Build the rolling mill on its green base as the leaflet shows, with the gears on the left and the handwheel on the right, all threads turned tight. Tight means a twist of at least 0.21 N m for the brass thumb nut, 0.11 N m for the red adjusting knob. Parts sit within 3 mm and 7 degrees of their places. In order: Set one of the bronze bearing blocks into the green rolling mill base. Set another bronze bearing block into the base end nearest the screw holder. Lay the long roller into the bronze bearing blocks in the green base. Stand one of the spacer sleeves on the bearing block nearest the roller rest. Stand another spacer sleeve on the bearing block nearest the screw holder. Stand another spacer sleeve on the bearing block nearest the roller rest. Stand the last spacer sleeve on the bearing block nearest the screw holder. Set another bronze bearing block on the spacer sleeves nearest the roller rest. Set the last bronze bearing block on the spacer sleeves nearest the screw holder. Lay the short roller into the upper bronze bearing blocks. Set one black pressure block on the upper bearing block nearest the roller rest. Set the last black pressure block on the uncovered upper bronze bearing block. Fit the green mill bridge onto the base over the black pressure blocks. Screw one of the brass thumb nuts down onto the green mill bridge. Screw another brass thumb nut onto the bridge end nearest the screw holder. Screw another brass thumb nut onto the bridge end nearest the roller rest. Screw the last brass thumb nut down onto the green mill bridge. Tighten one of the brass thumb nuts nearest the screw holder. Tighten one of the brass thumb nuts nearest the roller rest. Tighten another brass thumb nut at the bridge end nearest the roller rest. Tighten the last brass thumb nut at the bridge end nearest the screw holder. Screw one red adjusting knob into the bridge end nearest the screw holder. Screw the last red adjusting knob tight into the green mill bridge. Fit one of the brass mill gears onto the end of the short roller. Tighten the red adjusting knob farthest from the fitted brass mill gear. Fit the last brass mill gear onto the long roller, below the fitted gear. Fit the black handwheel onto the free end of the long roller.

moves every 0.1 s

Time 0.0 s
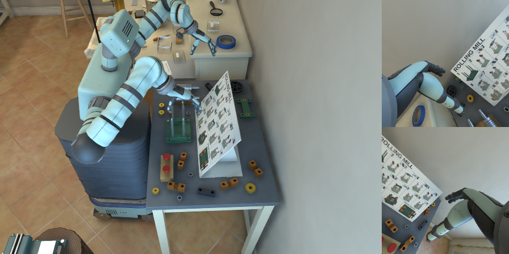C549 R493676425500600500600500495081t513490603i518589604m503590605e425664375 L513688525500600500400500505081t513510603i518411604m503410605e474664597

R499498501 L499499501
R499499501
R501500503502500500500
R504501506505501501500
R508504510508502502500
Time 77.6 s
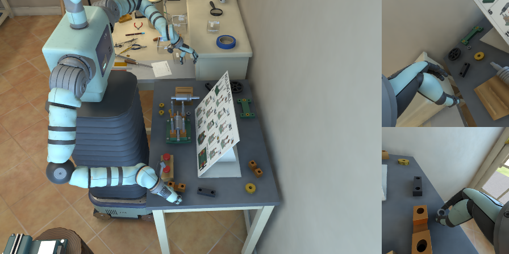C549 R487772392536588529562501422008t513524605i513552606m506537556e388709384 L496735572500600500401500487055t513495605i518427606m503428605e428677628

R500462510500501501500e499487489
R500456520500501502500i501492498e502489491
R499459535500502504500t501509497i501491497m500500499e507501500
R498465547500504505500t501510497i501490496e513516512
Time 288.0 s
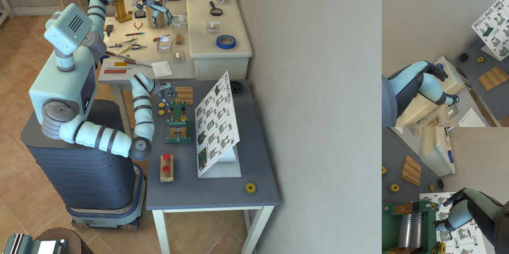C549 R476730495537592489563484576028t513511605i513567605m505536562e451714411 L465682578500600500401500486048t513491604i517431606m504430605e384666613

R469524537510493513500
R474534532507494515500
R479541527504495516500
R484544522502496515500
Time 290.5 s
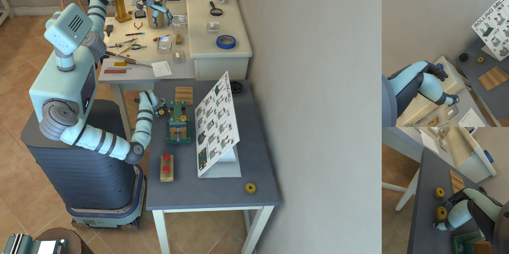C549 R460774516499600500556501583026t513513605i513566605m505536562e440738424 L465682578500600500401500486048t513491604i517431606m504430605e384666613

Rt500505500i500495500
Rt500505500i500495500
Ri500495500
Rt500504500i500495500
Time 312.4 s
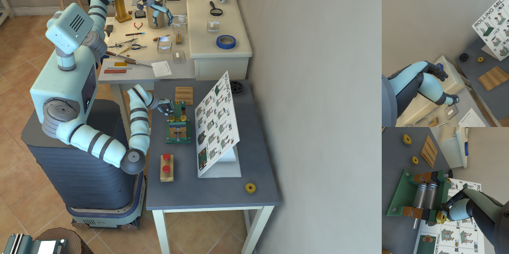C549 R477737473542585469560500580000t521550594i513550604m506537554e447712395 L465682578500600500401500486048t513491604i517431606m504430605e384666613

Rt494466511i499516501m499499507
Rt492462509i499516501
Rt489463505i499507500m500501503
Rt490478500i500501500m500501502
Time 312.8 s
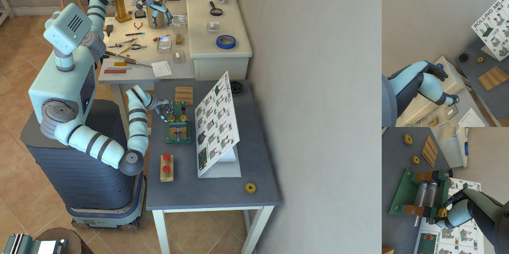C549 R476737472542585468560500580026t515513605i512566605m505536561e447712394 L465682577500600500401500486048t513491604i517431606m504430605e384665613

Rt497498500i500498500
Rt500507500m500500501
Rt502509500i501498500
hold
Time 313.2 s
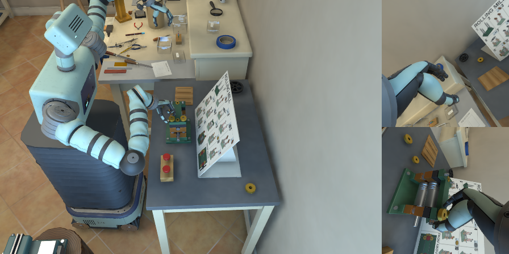C549 R476737472542585468560501580026t512512605i512565605m505537562e447712394 L465682578500600500401500486048t513491604i517431606m504430605e384666613

Ri500499500
R499497499t500498500i499503500
R499486502500500499500t500497500i500504500
R499472506501501497500
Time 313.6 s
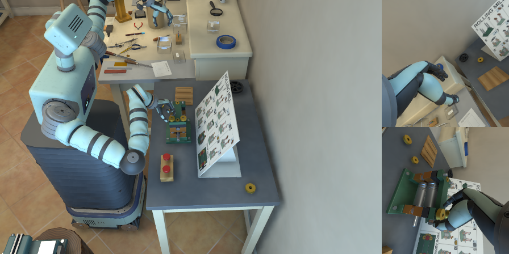C549 R476736472542585468560501580025t512513605i512565605m505537562e448710395 L465682577500600500401500486048t513491604i517431606m504430605e384666613

R496474525503502494500
R491487547506503492500
R487501557509504495500
R486511557512506501500
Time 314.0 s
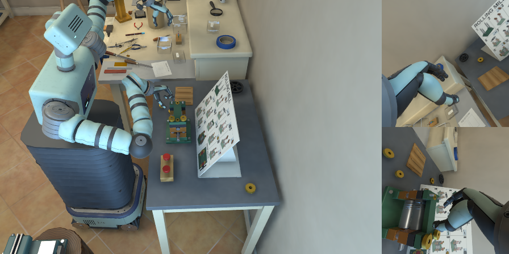C549 R474728487548583472562490578028t512512604i513568605m505537562e453709413 L465682578500600500401500486048t513491604i517431606m504430605e384666613

R491525549515510511500
R496539539517513521500
R502547531517513524500
R506549526515513521500
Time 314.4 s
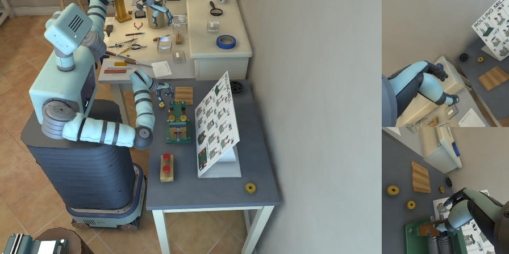C549 R471742508525596485577490563028t512512604i513568605m505537562e450720428 L465682578500600500401500486048t513491604i517431606m504430605e384666613

R506545520512511516500
R505539514508508510500
R503530508505505506500
R501521503503503503500
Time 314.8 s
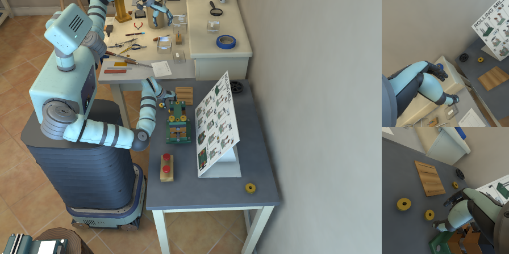C549 R473762517502600497586500550028t512512604i513568605m505537562e445729433 L465682578500600500401500486048t513491604i517431606m504430605e384666613

R500512500
R500506499
R499501499501500500500
R499499499
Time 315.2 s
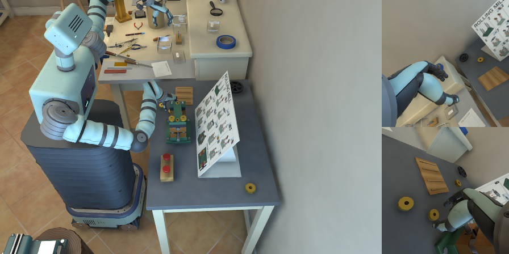C549 R473767518500600499587500549028t512512604i513568605m505537562e444731433 L465682578500600500401500486048t513491604i517431606m504430605e384666613

hold
hold
R498508500
R498517501
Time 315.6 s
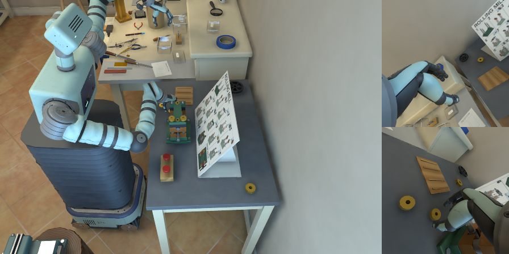C549 R473770518500600500587500549028t512512604i513568605m505537562e443732433 L465682578500600500401500486048t513491604i517431606m504430605e384666613

R498515501
R499508500
R499503499
R499500499
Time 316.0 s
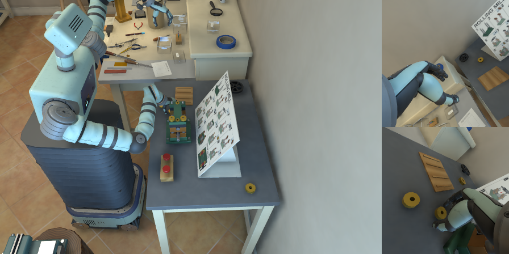C549 R473774519500600500587500549028t512512604i513568605m505537562e442734433 L465682578500600500401500486048t513491604i517431606m504430605e384666613

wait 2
Rt500506500i500495500
hold
Ri500495500
Rt500504500i500496500
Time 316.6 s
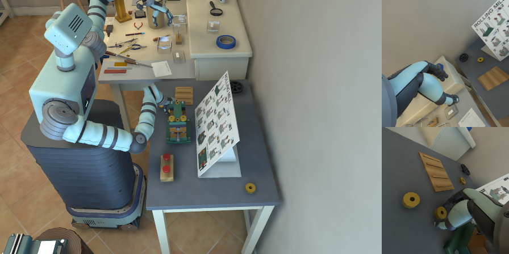C549 R473774519500600500587500549021t513517605i513563605m505537562e442734433 L465682578500600500401500486048t513491604i517431606m504430605e384666613

Rt500504500i500496500
Rt500504500i500496500
Rt500504500i500496500
Rt500505500i500496500
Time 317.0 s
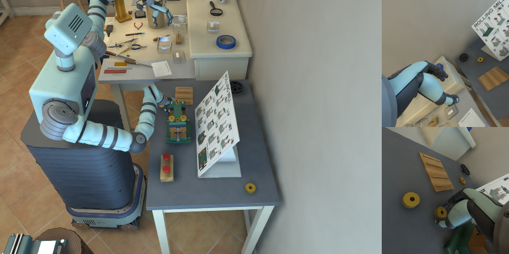C549 R473774519500600500587500549015t513520605i513559605m505537562e442734433 L465682578500600500401500486048t513491604i517431606m504430605e384666613

Rt500500499i500498500
Rt500505499i500496499
Rt501510498i501491498m500500497
Rt501514497i501487497
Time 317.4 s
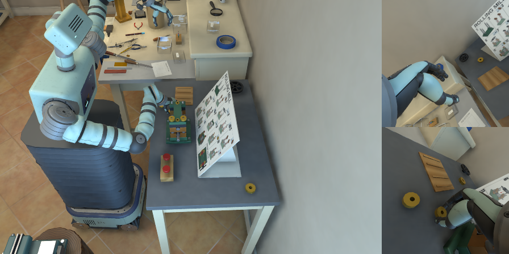C549 R473774519500600500587500549013t513522604i513558605m505537562e442734433 L465682578500600500401500486048t513491604i517431606m504430605e384666613

hold
Rt501514496i502486496m500500497
hold
Rm500500497
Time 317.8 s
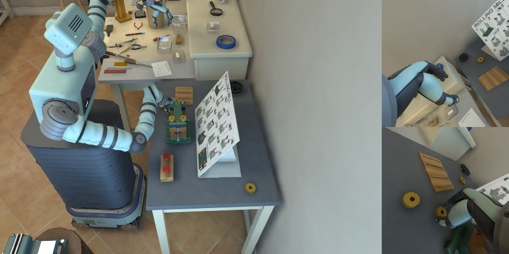C549 R473774519500600500587500549012t513523604i513557605m505537558e442734433 L465682578500600500401500486048t513491604i517431606m504430605e384666613

Rm500500497
R499492499
R499480499e506491500
R501467499499498500500m500500498e510484501
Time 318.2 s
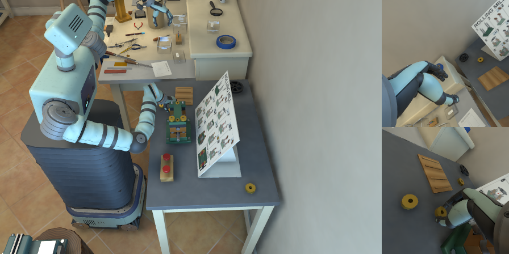C549 R473770519500600500587500548012t513523604i513557605m505537555e443732433 L465682578500600500401500486048t513491604i517431606m504430605e384666613

R502456499498495501500e512478502
R507450497496487502500
R514447494492475502500m500501499
R518446489494467503500
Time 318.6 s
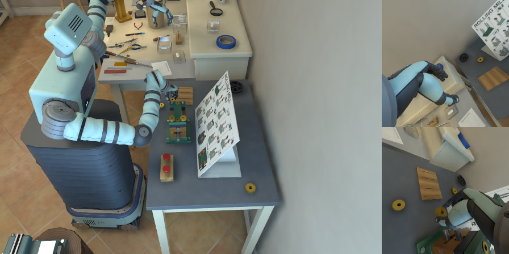C549 R477749517499600492575506566012t513523604i513557605m505537553e450719432 L465682578500600500401500486048t513491604i517431606m504430605e384665613

R519446483499464504500
R518454475503466503500
R518468468506470501500
R516482467506475500500e499506481
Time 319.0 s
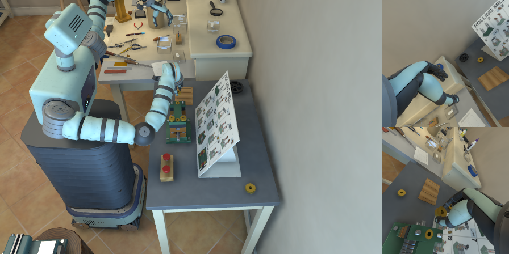C549 R486730507499600495532505595012t513523604i513557605m505538553e453710424 L465682578500600500401500486048t513491604i517431606m504430605e384665613

R513494471505481499500e497510486
R509502480504488499500
R504504490501495500500
R500504496500498500500
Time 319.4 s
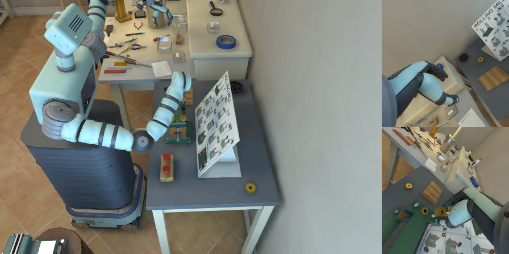C549 R490730499500600500513500599012t513523604i513557605m505538553e452714419 L465682578500600500401500486048t513491604i517431606m504430605e384666613

hold
R499500499
R499500499
hold
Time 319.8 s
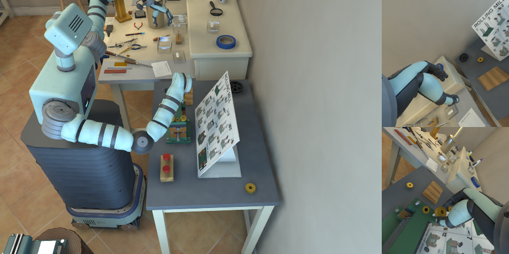C549 R490731498500600500512500599012t513523604i513557605m505538553e452714419 L465682578500600500401500486048t513491604i517431606m504430605e384666613

hold
hold
R498499499500500501500
R498499499500500502500
R498501499
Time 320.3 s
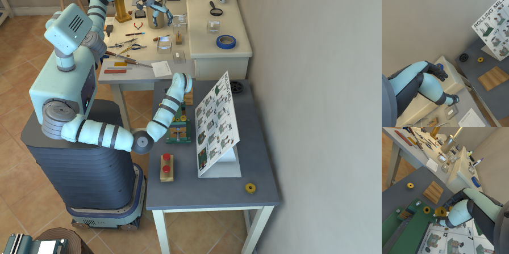C549 R490732498499600500512500599012t513523604i513557605m505538553e452714419 L465682578500600500401500486048t513491604i517431606m504430605e384666613

R499503499
R499504499
R499503499
R499503499
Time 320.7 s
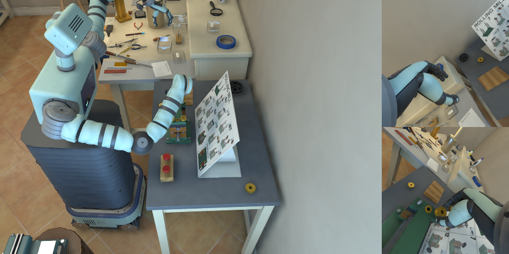C549 R490734498499600500512500599012t513523604i513557605m505538553e452716419 L465682578500600500401500486048t513491604i517431606m504430605e384666613

R499502499
R498501499
R498501499
hold
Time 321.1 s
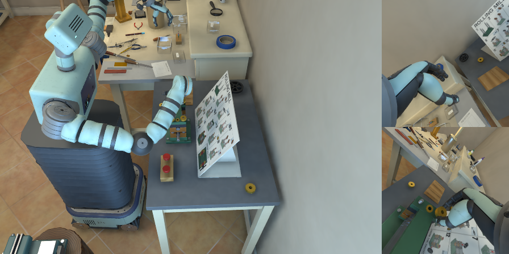C549 R490735499499600500512500599012t513523604i513557605m505538553e451717419 L465682578500600500401500486048t513491604i517431606m504430605e384666613

hold
R499500498500523500500t501512497
R499500498500547500500i501487497e497504487
R498499498500554500500t501511497i501488497
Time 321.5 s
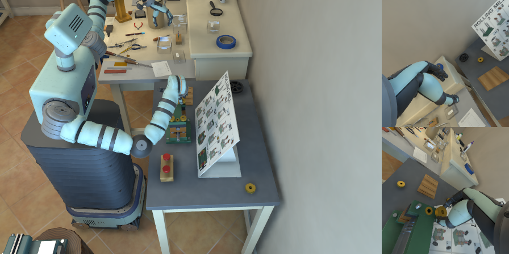C549 R490735499498600500545500589012t512523604i513557605m505538553e451717416 L465682578500600500401500486048t513491604i517431606m504430605e384665613

R498499498500555499500
R499500498500555499500t502510498e505492515
R499499499501551499500i502488497
R499499499500532499500
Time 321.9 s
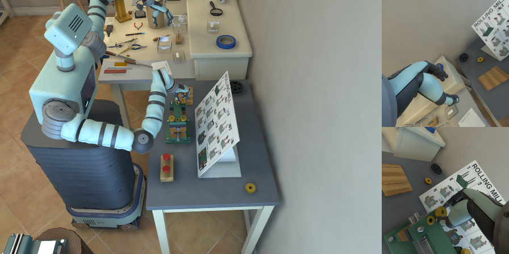C549 R490735498499600502593500537012t512523604i513558605m505538553e453714421 L465682578500600500401500486048t513491604i517431606m504430605e384666613

hold
hold
hold
R505500507499500500500t501508498i500492498
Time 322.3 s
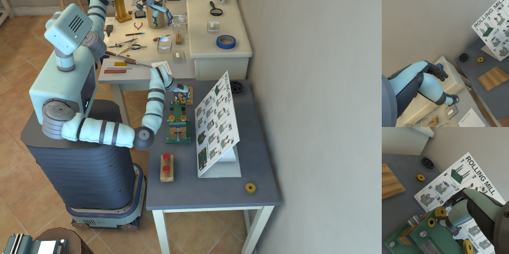C549 R490735498500600501598499519013t513523605i514557605m505538553e453713422 L465682578500600500401500486048t513491604i517431606m504430605e384666613

R512500515498500500500t500503499i500497499
R518500513t501503500i500504501
R522500505t500505499i500507501
R521500494t497505499i500506501
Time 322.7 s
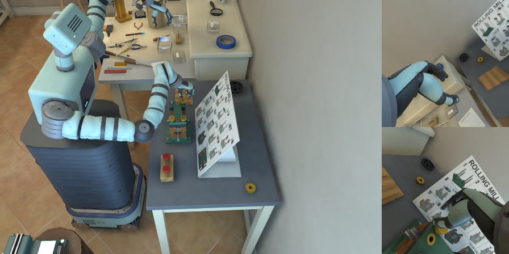C549 R496736504500600499598500519018t516517605i514557605m505538553e453710429 L465682578500600500401500486048t513491604i517431606m504430605e384666613

R515499487t496502499i500504500
R506497483t496495499i500506500m500500501
R497497484t498488500i500511500m500499505
R491498490t499487500i499512500m500498506
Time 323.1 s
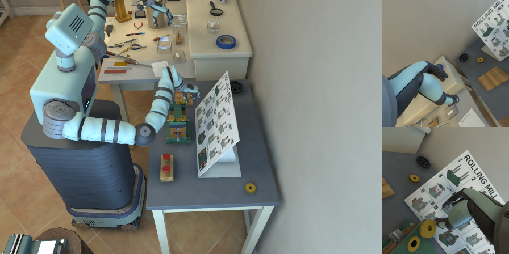C549 R500736498500600500598500519021t512517604i514565605m505537554e453711425 L465682577500600501401500486048t513491604i517431606m504430605e384666613

R487498497t500486500i499508500m500499506
R485499505t502486500m500500505
R487499511t504488500
R494498514t507492500
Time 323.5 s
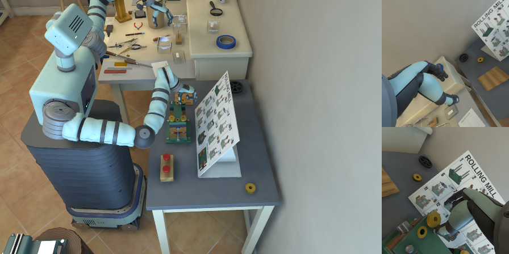C549 R495736499500600500598500519040t508502604i513572605m505536561e453712424 L465682577500600500401500486048t513491604i517431606m504430605e384666613

R502498515t507498500
R509498511t506501500
R514499503t503504500
R513498495t500506500
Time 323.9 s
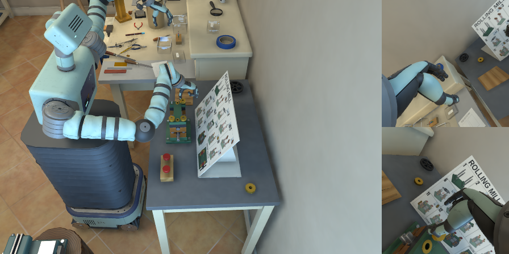C549 R499736504500600499598500519044t518498604i513573605m505536562e453710430 L465682578500600500401500486048t513491604i517431606m504430605e384666613

R510498488t497507501
R504498483t494507501
R497498481t490506501
R490499483t487502501
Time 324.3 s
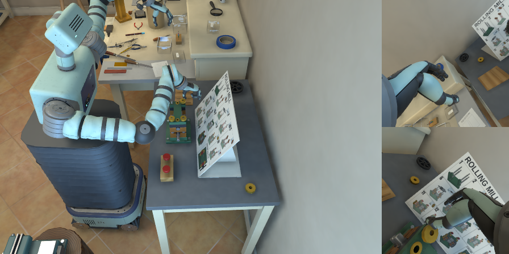C549 R501735500500600500598500518030t529512604i513573605m505536562e454710426 L465682578500600500401500486048t513491604i517431606m504430605e384666613

R485500489t484494501
R483500499t483485501
R483500508t483479500
R488500515t490474500
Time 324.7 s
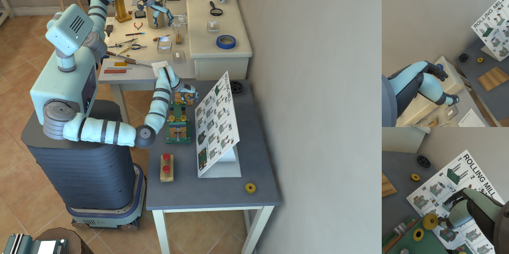C549 R497735498500600500598500518021t504521603i513573605m505536562e453711424 L466682577500600501401500486048t513491604i517431606m504430605e384666613

R497500518t498475499
R507499513500500500500t505485499
R513499506t510495501
R514498497t514504503
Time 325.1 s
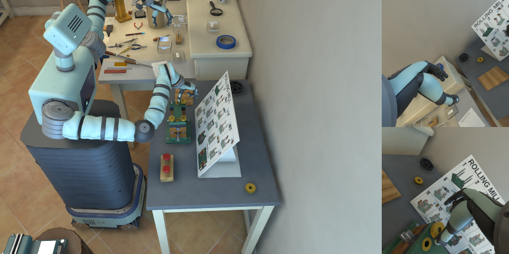C549 R498736503500600499598500519054t499488600i513573605m505536562e453710430 L464682578500600500401500486048t513491604i517431606m504430605e384666613

R513498490t515511504
R507502486t513516503
R499503484t509519502
R493503488t505521501
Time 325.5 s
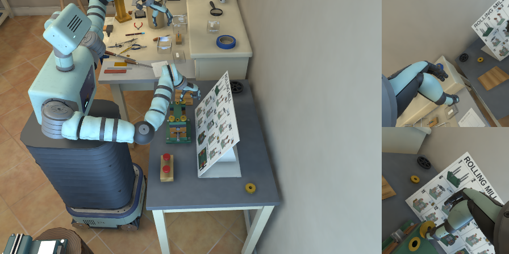C549 R500734498499600499598501519050t518492603i513573605m505536562e454710426 L464682578500600500401500486048t513491604i517431606m504430605e384666613

R488504494t499519500
R488505501t496515500
R490505508t495511500
R496505512t496508500
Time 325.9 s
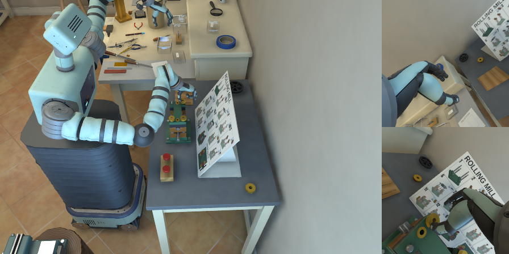C549 R495734499499600500598501519035t514507603i513573605m505536562e453711425 L465682577500600500401500486048t513491604i517431606m504430605e385666613

R502504514t499506501
R508504511t503506501
R514504506t507508501
R516504498t509513501
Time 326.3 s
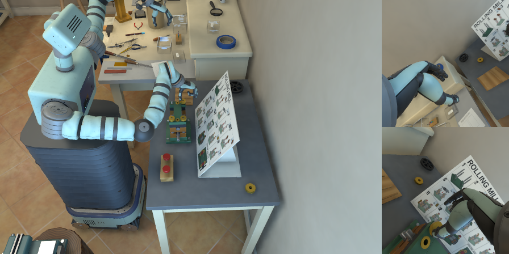C549 R497734503498600499598502519043t506499603i513573605m505536562e454709430 L464682577500600500401500486048t513491604i517431606m504430605e385666613

R515504490t509518500
R509504485t506523500
R503504484
R496504487t496526501
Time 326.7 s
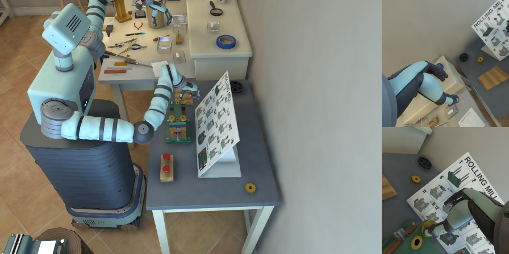C549 R499734499498600500598502519048t523494603i513573605m505536562e454710426 L464682578500600500401500486048t513491604i517431606m504430605e384666613

R492504491t493525500
R494504494t491522500
Rt491520499
Rt490518499
